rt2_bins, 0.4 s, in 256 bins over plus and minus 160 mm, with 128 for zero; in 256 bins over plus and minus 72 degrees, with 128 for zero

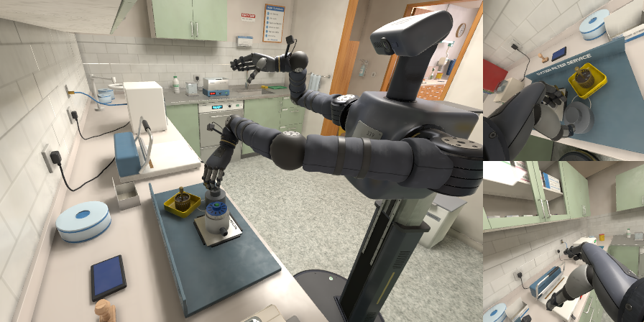R 480 -320 463, 81 28 -51, 52 -74 42, 96, tips 15 -12 123, 21 106 124, 4 106 125, -13 107 122, -28 104 102. L 579 -86 106, 0 0 -100, -59 -80 0, 51, tips 15 -14 124, 22 -80 126, 4 -80 126, -12 -81 122, -28 -83 109. Camera 541 604 550, -7 -89 -46, -100 6 4

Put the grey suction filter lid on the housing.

0 128 128 128 128 128 128 0 128 128 128 128 128 128 128 128 128 128 128 128 128 128 128 128 128 125 128 128 128 117 128 128 128 128 128 128 128 128 128 128 128 128 128 128 128
